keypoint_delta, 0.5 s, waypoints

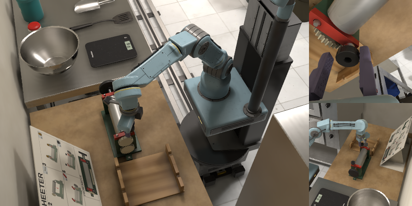R -109 1041 717, 0 100 0, 26 0 96, 41. Camera 1197, -2 79 61, 100 2 0

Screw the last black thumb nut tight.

R496500499512500499486500503
